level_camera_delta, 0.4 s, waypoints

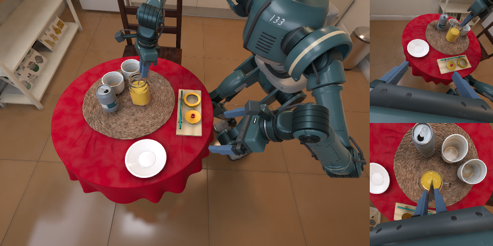R -127 538 552, -20 98 -8, -39 0 92, 16. L 125 459 262, -64 71 30, 42 0 91, 110. Base. Camera 706, 5 85 53, 100 -5 0

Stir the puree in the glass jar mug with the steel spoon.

R476490489508500479492 L501500500 B500500500
